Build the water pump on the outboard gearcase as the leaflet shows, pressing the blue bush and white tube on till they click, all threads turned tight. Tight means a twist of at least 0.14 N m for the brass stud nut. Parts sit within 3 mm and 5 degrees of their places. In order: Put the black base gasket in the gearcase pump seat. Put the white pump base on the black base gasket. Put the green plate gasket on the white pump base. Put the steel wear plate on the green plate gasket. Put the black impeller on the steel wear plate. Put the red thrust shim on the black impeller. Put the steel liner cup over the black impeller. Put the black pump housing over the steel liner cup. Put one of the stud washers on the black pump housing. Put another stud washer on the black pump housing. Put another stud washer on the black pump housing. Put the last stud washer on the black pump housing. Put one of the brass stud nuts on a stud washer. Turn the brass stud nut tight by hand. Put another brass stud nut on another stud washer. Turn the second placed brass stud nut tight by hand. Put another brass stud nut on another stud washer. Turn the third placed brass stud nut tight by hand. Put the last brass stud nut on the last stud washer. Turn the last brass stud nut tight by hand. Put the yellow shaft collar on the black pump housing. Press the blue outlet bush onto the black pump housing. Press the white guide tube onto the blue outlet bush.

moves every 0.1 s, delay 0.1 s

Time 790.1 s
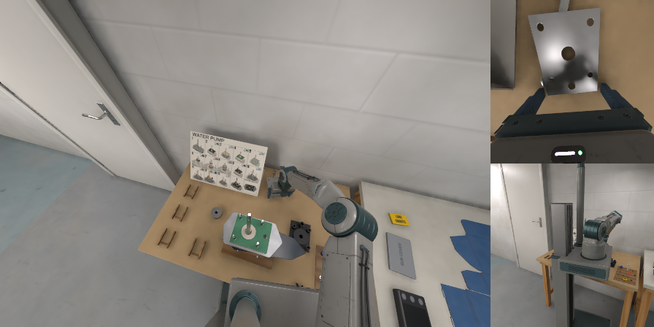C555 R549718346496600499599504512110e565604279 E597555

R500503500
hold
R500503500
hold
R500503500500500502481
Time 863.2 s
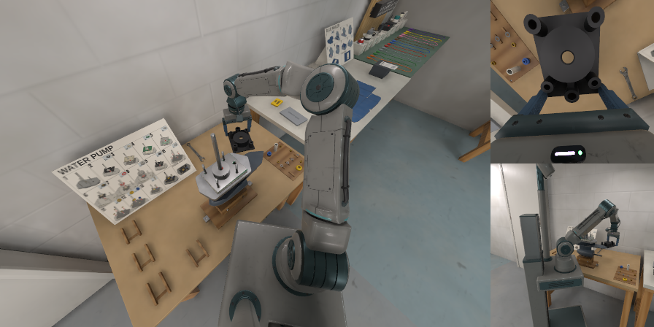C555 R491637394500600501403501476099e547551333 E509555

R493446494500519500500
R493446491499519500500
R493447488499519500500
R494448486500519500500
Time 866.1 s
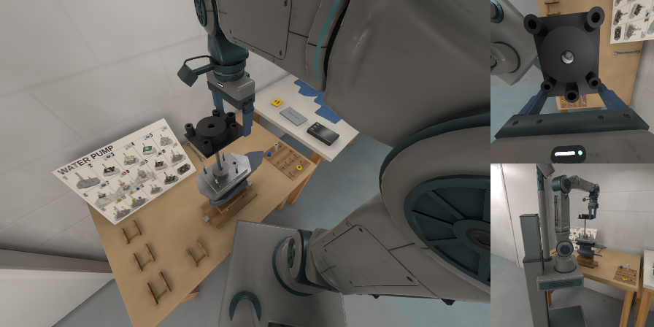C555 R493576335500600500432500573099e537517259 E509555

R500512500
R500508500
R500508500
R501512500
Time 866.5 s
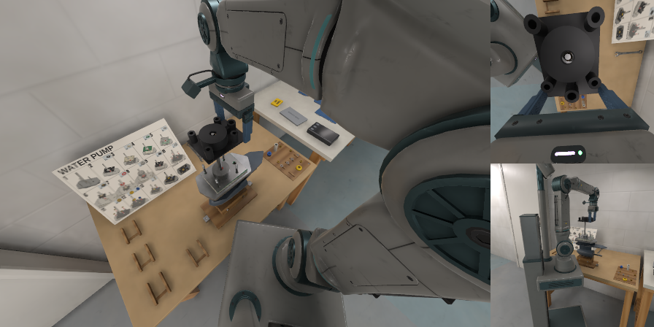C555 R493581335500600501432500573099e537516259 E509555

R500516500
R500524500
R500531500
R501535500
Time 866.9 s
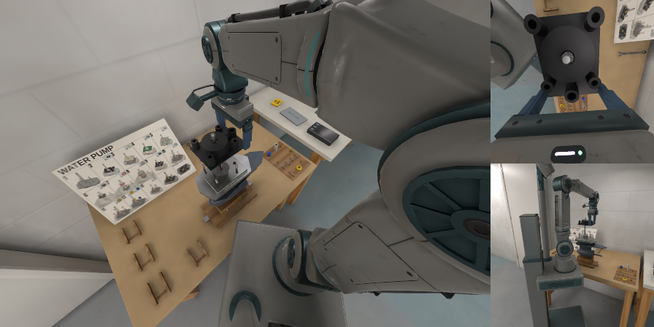C555 R493589335500600500432500573099e537516260 E509555

R500533500
R500527500
R500521500
R500513500
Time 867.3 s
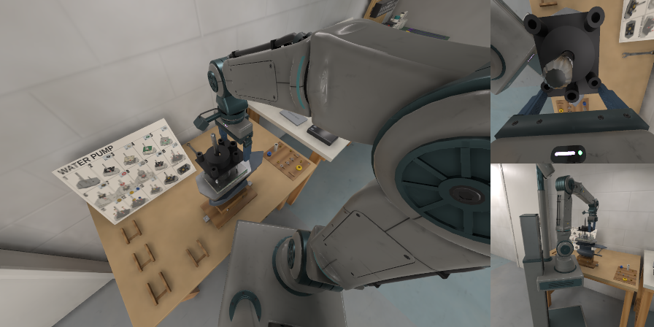C555 R493603335500600500432500573099e538517264 E509555

R500507500
R500503500
hold
hold
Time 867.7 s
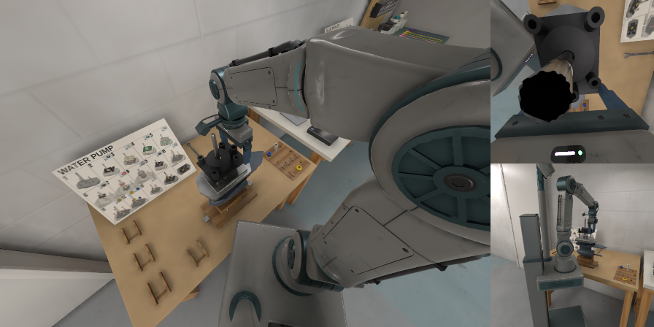C555 R493606335500600500432500573099e538517266 E509555

hold
R500500500
R500502500
R501503500
R501503500
R500502499
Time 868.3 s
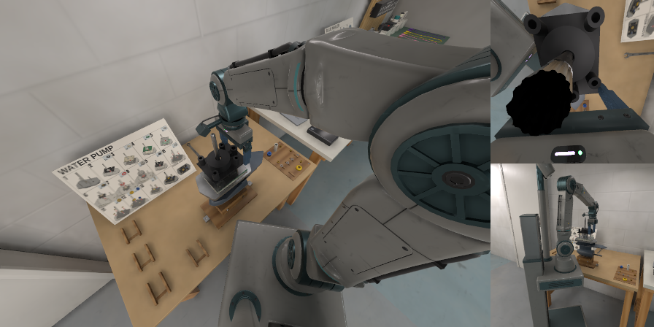C555 R493607335500600501432500573099e538517266 E509555

R500502500
R500503500
R500503500
R500502500
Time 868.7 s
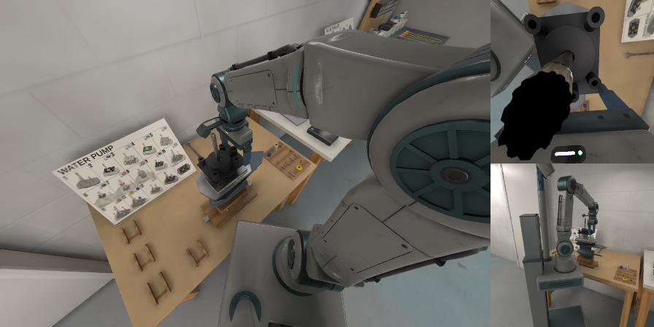C555 R493608335500600500432500573099e538517267 E509555

hold
hold
hold
R501507500
R501515500
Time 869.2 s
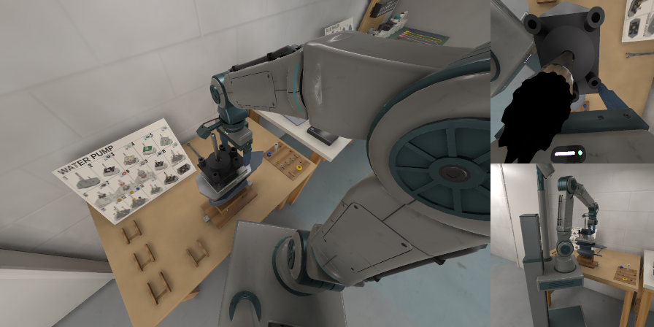C555 R493608335500600500432500573099e538517267 E509555

R500520500
R500519500
R500514500
R501510500
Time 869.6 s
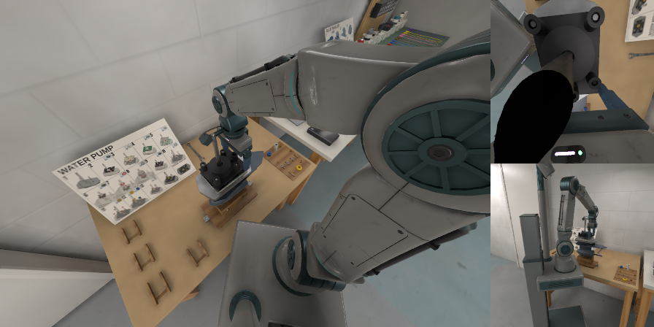C555 R493616335500600500432500573099e539517272 E509555

R500506500
R501503500
hold
hold
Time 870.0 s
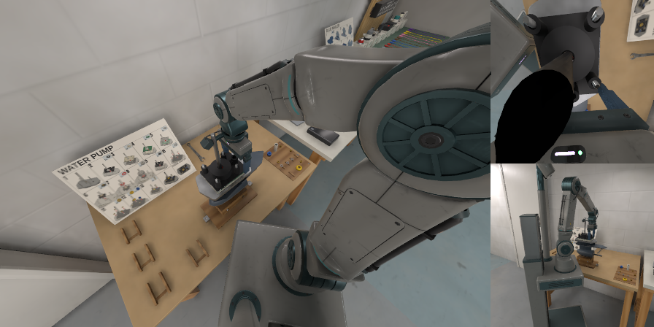C555 R493619335500600500432500573099e539517274 E509555

R500501500500500500510
R500501500500500500507
hold
hold
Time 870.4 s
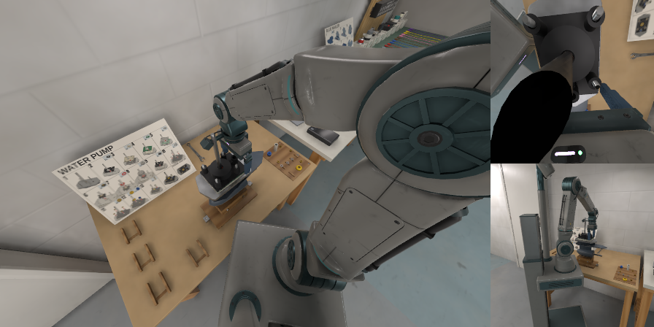C555 R493619335501600500432500573106e539517274 E509555

R503496502
R507490506
R513483511500502500500
R518478516500505500500
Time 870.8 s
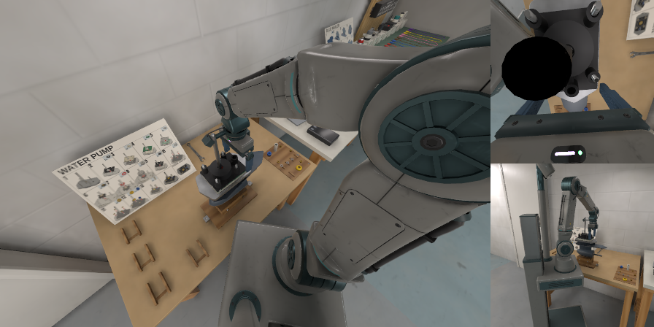C555 R495616337500600500432500573106e539517273 E509555

R526481521500509500500
R535491524500512500500
R541503526500514500500
R541515524500515500500
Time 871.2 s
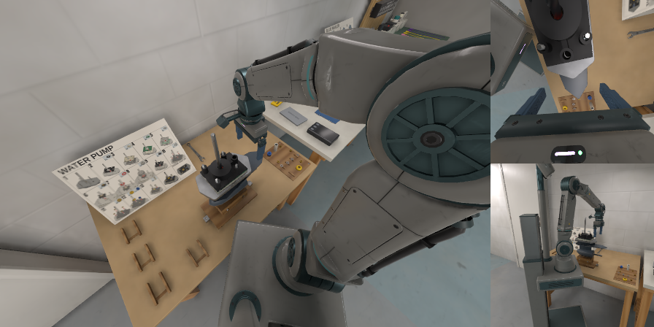C555 R507610346500600500443500582106e540517272 E509555

R539523523500515500500
R537527522500515500500
R536529522500515500500e518508528
R535531522500515500500
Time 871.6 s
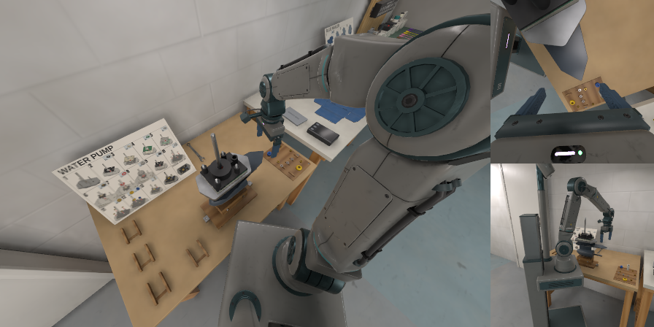C555 R523620356500600500463500593106e545519281 E509555

R534532522500515500500
R533533521500515499500
R532534520501515499500
R531535520501515500500
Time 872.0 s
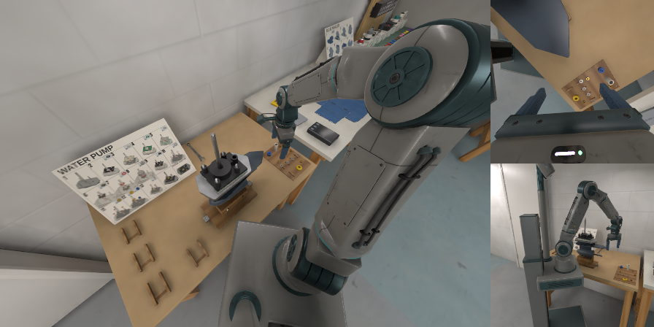C555 R537634365500600499484501599106e553523294 E509555

R530535520500515500500
R529537520500515500500
R528538519501515499500
R527539518501515499500
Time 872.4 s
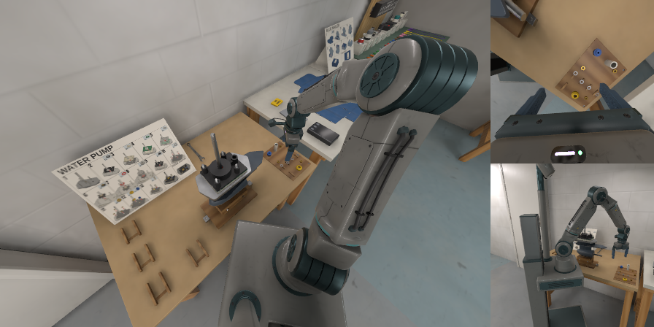C555 R550649373500600500506500600106e559531307 E509555

R523541516500515500500
R518545512500514500500
R511541507501510500500
R505532503501505500500
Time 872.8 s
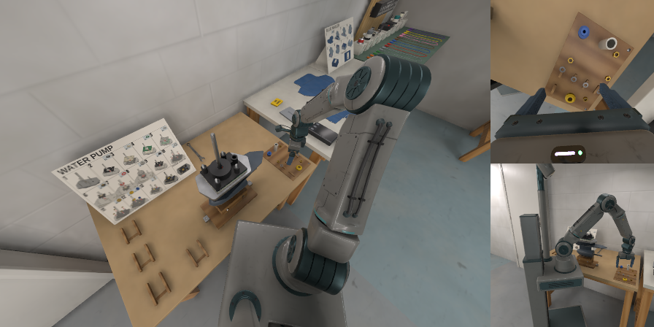C555 R559667379500600500526500596106e563541320 E509555

R501519501
R500508500
hold
hold
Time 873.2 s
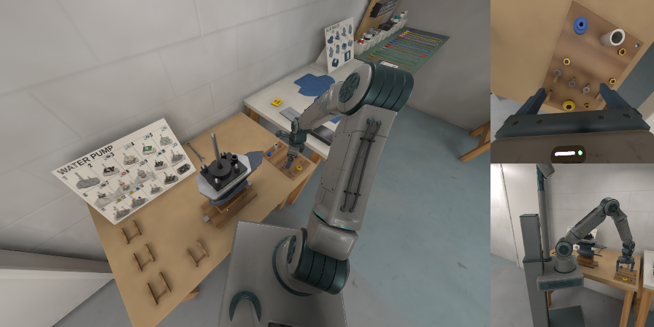C555 R559675380500600500529500596106e564546326 E509555

R500500500
R500500500500500500460
R500500500500500500460
R500500500500500500460
R500500500500500500460
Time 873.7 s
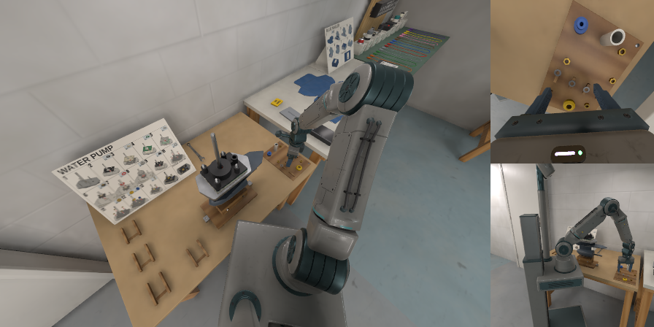C555 R559675380500600500529500596067e564546326 E509555

R500500500500500500460
R500500500500500500460
R500500500500500500463
hold
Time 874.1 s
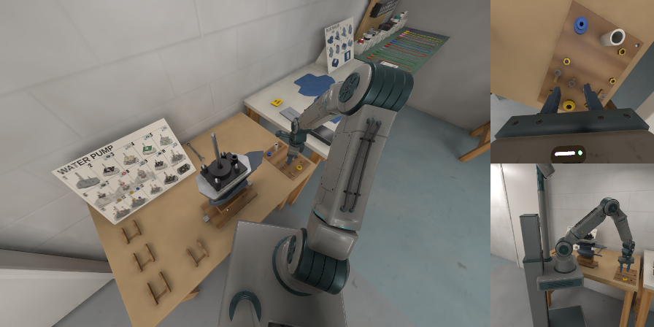C555 R559675380500600500529500596030e564546326 E509555

R500501500
R500505500
R500510500
R500515500
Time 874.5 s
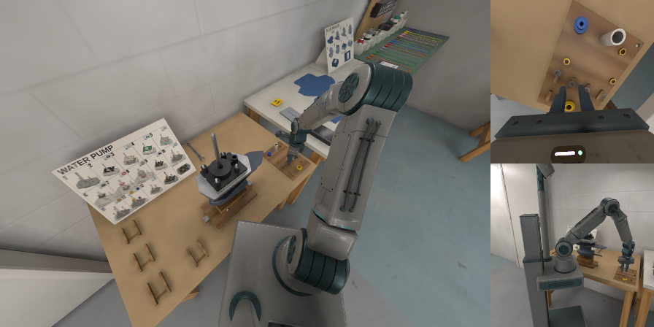C555 R559675380500600500529500596024e564547327 E509555

R500515500
R500512500
R500507500
R500505500
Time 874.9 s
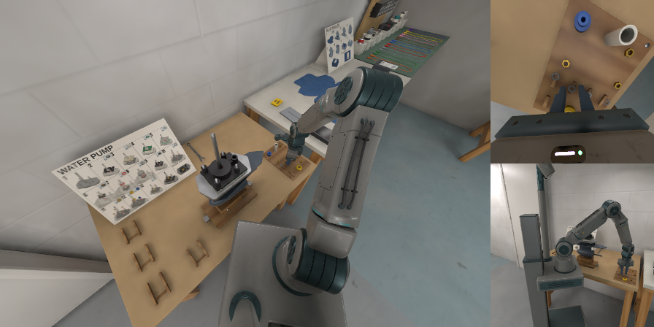C555 R559681380500600500529500596024e564550330 E509555

hold
R500501499
hold
R500500500
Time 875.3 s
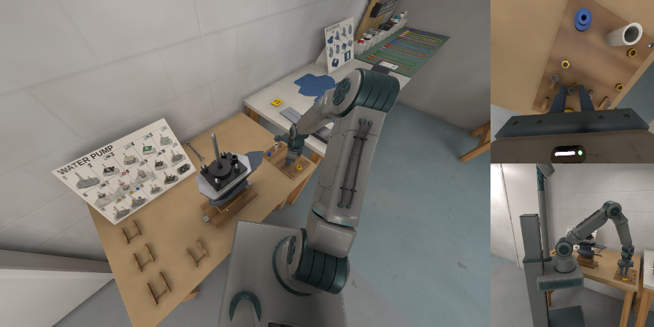C555 R559683380500600500529500596024e564551330 E509555

hold
R500500500500500500489
hold
hold
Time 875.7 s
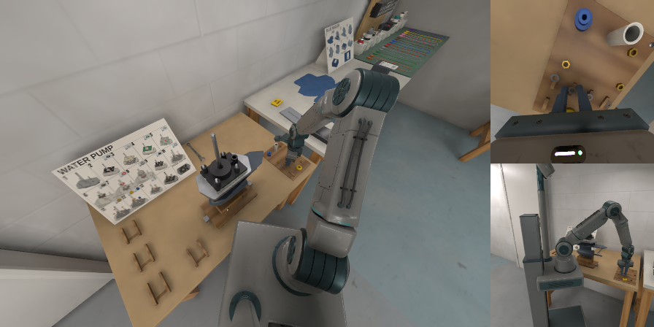C555 R559683380500600500530500596018e564551330 E509555

hold
R500500500500499500492
hold
hold
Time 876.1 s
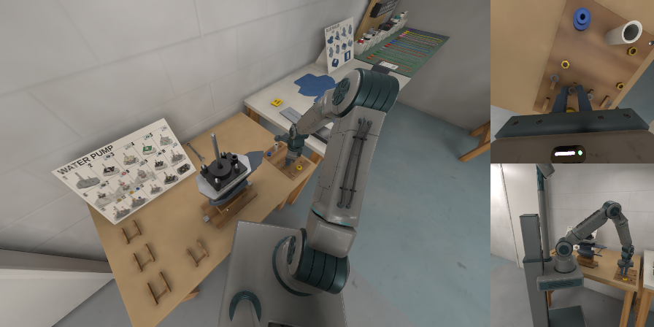C555 R559683380500600500531500595018e564551330 E509555

R500500500500497500510
R500500500500497500505
hold
hold
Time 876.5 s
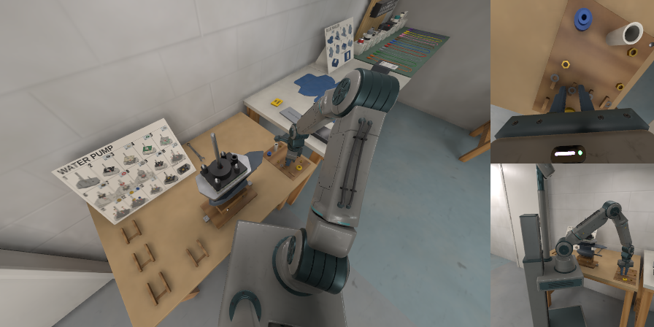C555 R559683380500600500529500596023e564551330 E509555

hold
hold
R500492500
R500484500
R500480500
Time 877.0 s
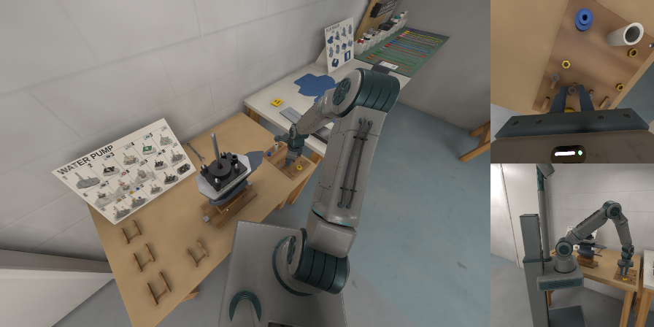C555 R559682380500600500529500596023e564550330 E509555

R501482500
R500489500
R500496500
hold
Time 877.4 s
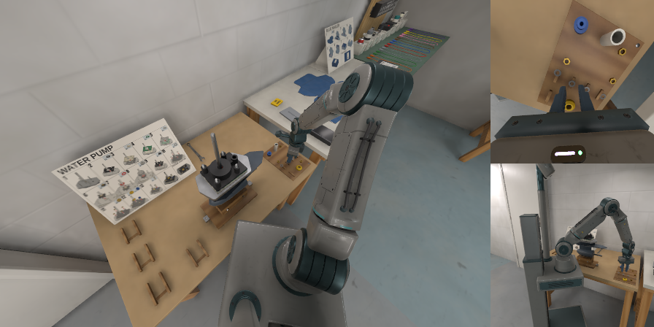C555 R559675380500600500529500596023e564546326 E509555

hold
R500504500
R500508500
R500513500
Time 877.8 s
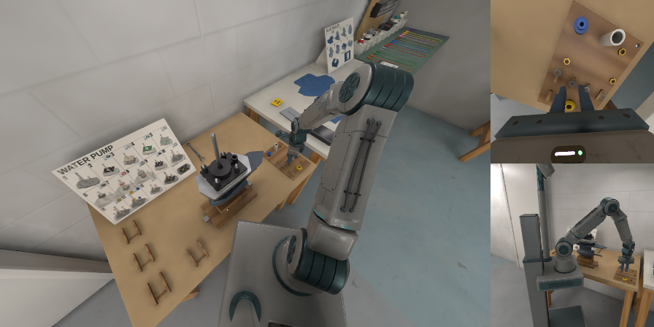C555 R559675380500600500529500596023e564547326 E509555

R500515500
R500514500
R500510500
R500506500
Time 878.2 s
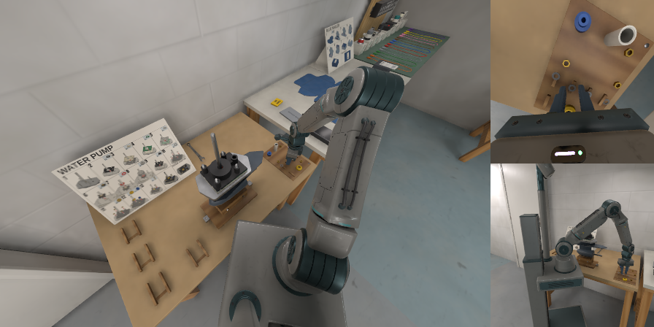C555 R559681380500600500529500596023e564550329 E509555

R500504500
hold
hold
hold
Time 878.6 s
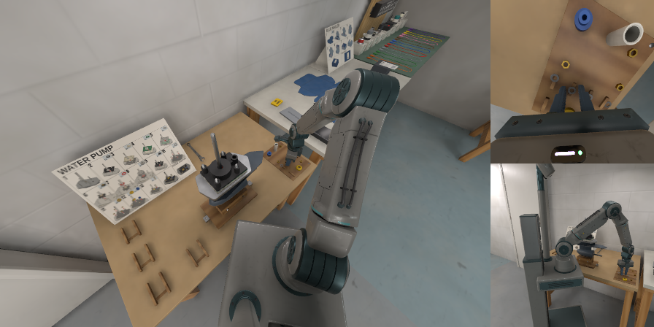C555 R559683380500600500529500596023e564551330 E509555

R500500500500500499490
hold
R500499501500500500500
hold
R500499501500499500492
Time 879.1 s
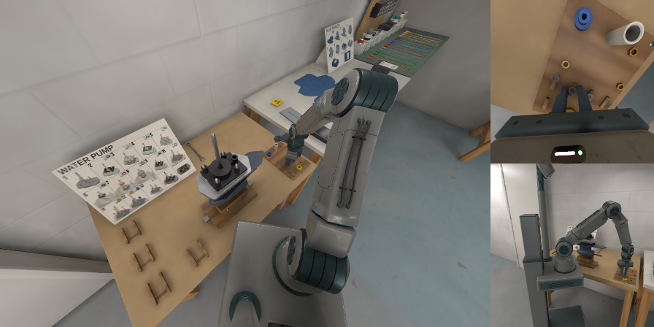C555 R559683380500600500530500595019e564551330 E509555

hold
hold
R500499501500497500510
R500499501500497500505
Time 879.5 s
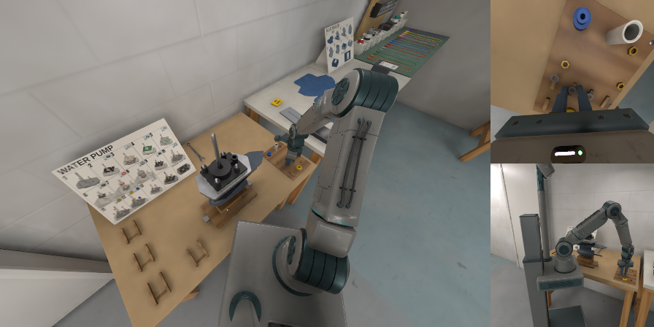C555 R559683380500600500531500595018e564551331 E509555

R500500500
hold
hold
hold
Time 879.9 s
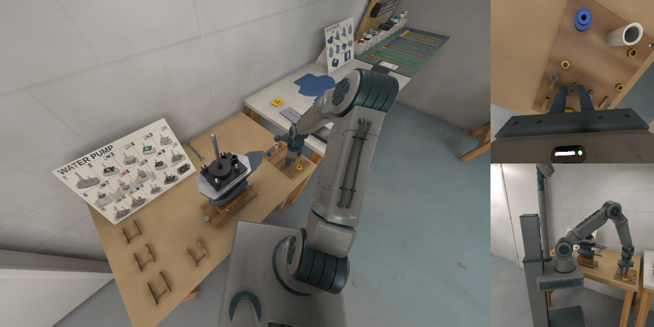C555 R559683380500600500529500596023e564551331 E509555

R499491499
R499483499
R500480500
R501484500
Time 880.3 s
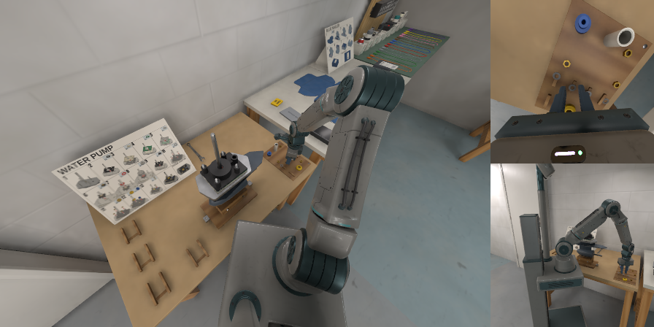C555 R559678380500600500529500596023e564549329 E509555

R501490500
hold
hold
hold
R500503501
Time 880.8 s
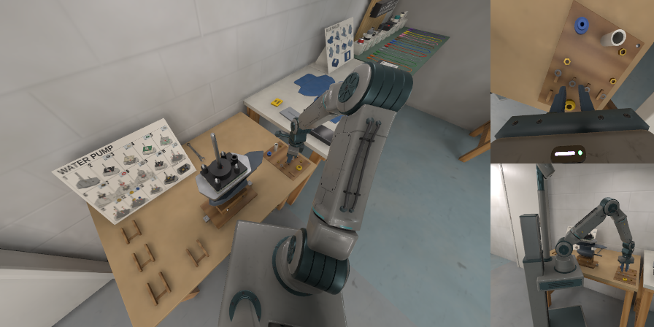C555 R559675380500600500529500596023e564546326 E509555

R500507501
R500513500
R500516499
R500514500
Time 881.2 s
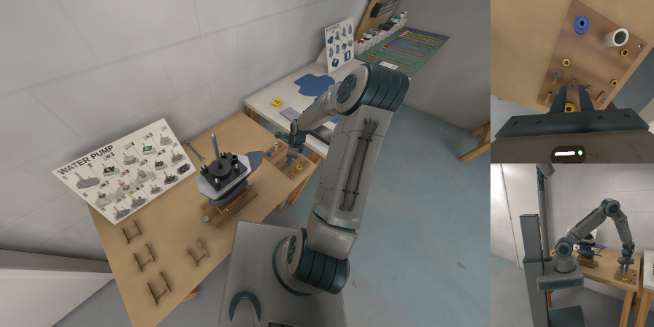C555 R559677380500600500529500596023e564548328 E509555

R501510500
R500506500
R500504500
hold
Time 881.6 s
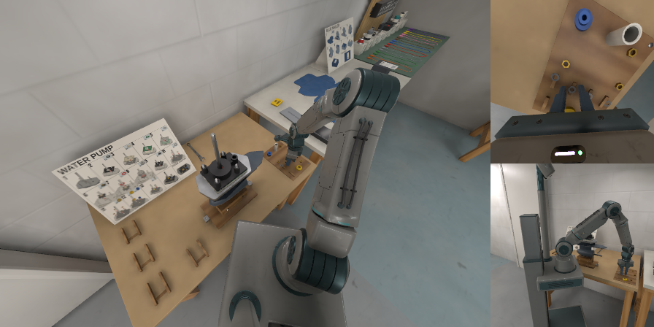C555 R559682380500600500529500596023e564551330 E509555

hold
hold
R500500500500500500490
hold
hold
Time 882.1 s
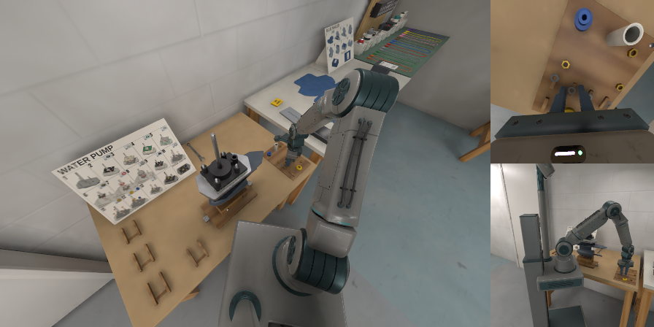C555 R559683380500600500529500596019e564551331 E509555

hold
R500500500501499500492
hold
hold
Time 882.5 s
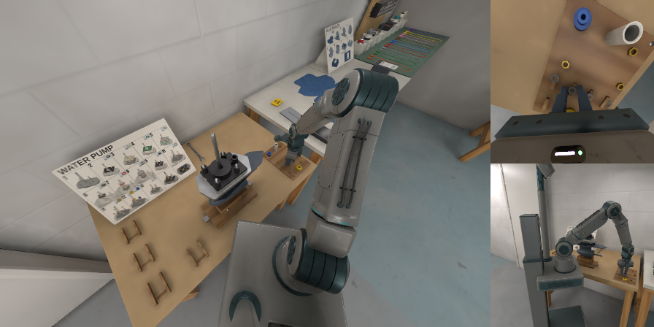C555 R559683380500600500531500595018e564551331 E509555

R500500501500497500510
R500500501500498500505
R500500500500498500500
hold
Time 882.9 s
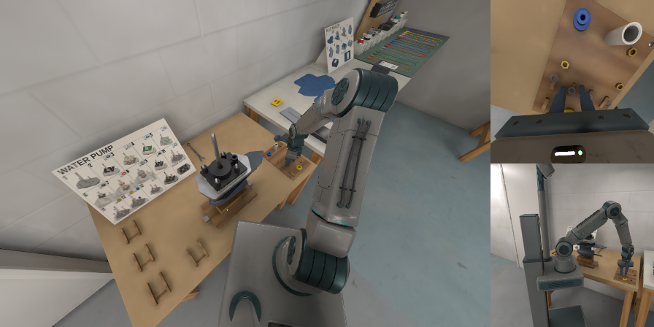C555 R559683380501600500530500595023e563551331 E509555

hold
hold
R498492502
R497485503
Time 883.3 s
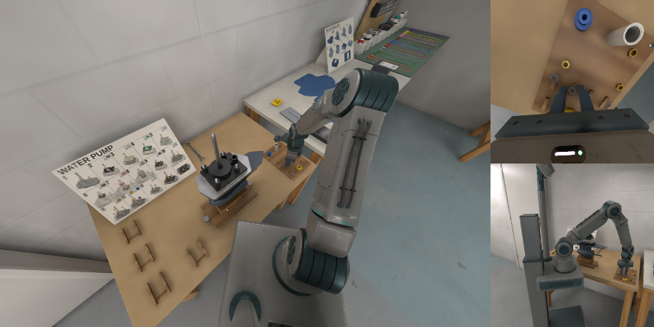C555 R559683380500600500529500596023e564551330 E509555

R499480501
R502482497
R503489497
R501496499
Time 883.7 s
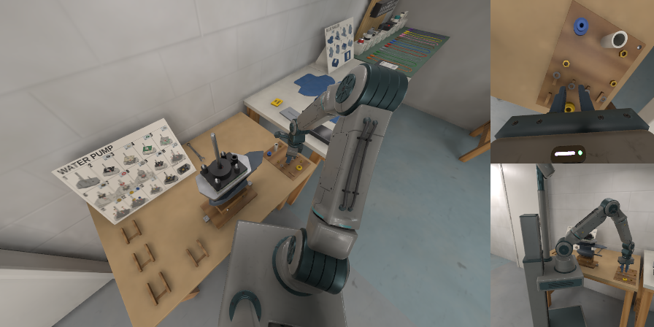C555 R559675380501600500529500596023e563547327 E509555

hold
hold
R500504500
R500508500
